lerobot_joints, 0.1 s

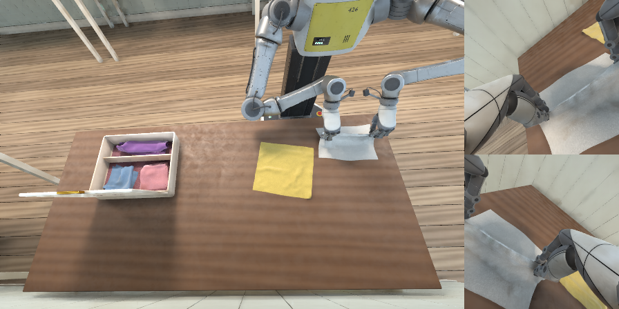R joints 43 27 -75 132 12 -111 92, 460 -14 58, -1 0 -100, 100 -1 -1, 0, tips 17 41 135, 26 53 135, 7 55 137, -11 51 132. L joints 79 62 -123 143 11 -74 124, 462 182 57, -1 0 -100, -100 0 1, 0, tips 17 -43 135, 23 -56 136, 7 -54 136, -11 -51 131. Torso joints 713. Base. Camera 996 -382 999, -44 -7 -89, 2 100 -9
{"right_j1.pos": 43.5, "right_j2.pos": 27.1, "right_j3.pos": -74.8, "right_j4.pos": 132.3, "right_j5.pos": 12.2, "right_j6.pos": -110.6, "right_j7.pos": 92.2, "right_grip.pos": 0, "right_thumb_x.pos": 16.9, "right_thumb_y.pos": 41.1, "right_thumb_z.pos": 135.4, "right_index_x.pos": 26.2, "right_index_y.pos": 52.9, "right_index_z.pos": 135.4, "right_middle_x.pos": 6.7, "right_middle_y.pos": 54.7, "right_middle_z.pos": 136.6, "right_ring_x.pos": -11.3, "right_ring_y.pos": 51.4, "right_ring_z.pos": 131.6, "left_j1.pos": 79.5, "left_j2.pos": 61.9, "left_j3.pos": -122.5, "left_j4.pos": 143.3, "left_j5.pos": 10.8, "left_j6.pos": -74.4, "left_j7.pos": 123.7, "left_grip.pos": 0, "left_thumb_x.pos": 17.2, "left_thumb_y.pos": -42.8, "left_thumb_z.pos": 134.7, "left_index_x.pos": 23.1, "left_index_y.pos": -56.4, "left_index_z.pos": 136.3, "left_middle_x.pos": 6.7, "left_middle_y.pos": -53.9, "left_middle_z.pos": 135.5, "left_ring_x.pos": -11.3, "left_ring_y.pos": -51.3, "left_ring_z.pos": 131.3, "t1.pos": 712.7, "forward.pos": 0.0, "left.pos": 0.0, "turn_left.pos": 0.0}

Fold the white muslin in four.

{"right_j1.pos": 43.3, "right_j2.pos": 27.2, "right_j3.pos": -75.0, "right_j4.pos": 132.1, "right_j5.pos": 12.0, "right_j6.pos": -110.2, "right_j7.pos": 92.2, "right_grip.pos": 0, "right_thumb_x.pos": 20.4, "right_thumb_y.pos": 67.6, "right_thumb_z.pos": 125.1, "right_index_x.pos": 21.6, "right_index_y.pos": 40.0, "right_index_z.pos": 129.7, "right_middle_x.pos": 5.8, "right_middle_y.pos": 45.2, "right_middle_z.pos": 131.8, "right_ring_x.pos": -11.3, "right_ring_y.pos": 51.8, "right_ring_z.pos": 131.6, "left_j1.pos": 72.6, "left_j2.pos": 63.0, "left_j3.pos": -114.9, "left_j4.pos": 143.3, "left_j5.pos": 11.5, "left_j6.pos": -76.8, "left_j7.pos": 118.5, "left_grip.pos": 0, "left_thumb_x.pos": 19.7, "left_thumb_y.pos": -65.8, "left_thumb_z.pos": 125.0, "left_index_x.pos": 21.3, "left_index_y.pos": -40.8, "left_index_z.pos": 129.8, "left_middle_x.pos": 6.0, "left_middle_y.pos": -46.8, "left_middle_z.pos": 132.1, "left_ring_x.pos": -11.3, "left_ring_y.pos": -51.7, "left_ring_z.pos": 131.2, "t1.pos": 714.8, "forward.pos": 0.0, "left.pos": 0.0, "turn_left.pos": 0.0}
